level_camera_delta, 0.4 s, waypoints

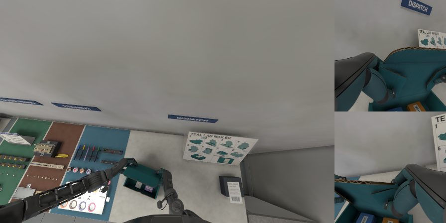R -68 816 -64, -69 70 20, 31 3 95, 2, tips 15 30 123, 23 47 124, 7 48 123, -10 43 56. L -208 818 -29, 69 71 -15, -32 11 -94, 11, tips 14 -35 122, 23 -61 124, 6 -61 123, -10 -41 61. Base. Head 0 66. Camera 966, 0 91 41, 100 0 0

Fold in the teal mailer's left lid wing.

R500507501500501499498t504531486i496487493m498487492r500499500 L500500502500500500489t501484495i499511498m500509498r500499497 B500501500
